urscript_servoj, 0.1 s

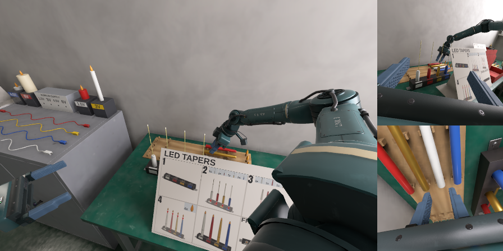R joints 92 78 -124 79 -60 41 127, 460 -503 93, 34 25 -91, -59 81 0, 34. L joints 79 37 -111 74 22 61 -129, 511 41 260, -5 -100 7, -100 5 -5, 110. Torso joints 418. Base. Head -39 34. Camera 98 -56 614, 64 -52 -56, -63 -78 0
servoj([1.6039, 1.3617, -2.1583, 1.3760, -1.0386, 0.7128, 2.2246]) # right
rq_move(177) # right
servoj([1.3841, 0.6403, -1.9300, 1.2902, 0.3821, 1.0635, -2.2437]) # left
rq_move(0) # left
set_torso([0.418])
set_base([0.000, 0.000, 0.0000])
set_head([-0.6839, 0.6000])

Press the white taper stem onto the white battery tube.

servoj([1.5472, 1.3499, -2.1553, 1.3515, -0.9933, 0.6678, 2.1718]) # right
set_base([0.000, 0.000, 0.0003])
